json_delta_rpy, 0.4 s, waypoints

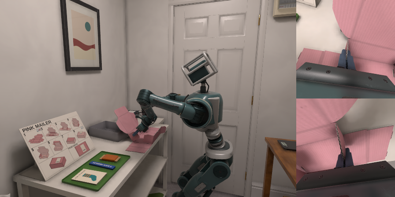R 498 -163 46, -11 0 -99, 4 -100 0, 2. L 518 68 66, 68 3 -73, 5 -100 0, 2. Base. Camera -57 1318 574, 34 -93 -17, -94 -34 -1

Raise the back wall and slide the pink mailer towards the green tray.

{"right": {"position": {"x": 1.1, "y": 5.1, "z": -1.4}, "rotation": {"roll": -0.4, "pitch": -2.5, "yaw": -2.0}, "grip": 0.00}, "left": {"position": {"x": 7.5, "y": 6.1, "z": -1.2}, "rotation": {"roll": 0.0, "pitch": 1.1, "yaw": -1.5}, "grip": 0.00}, "base": {"forward": -0.1, "left": 0.1, "turn_left": 0.0}}
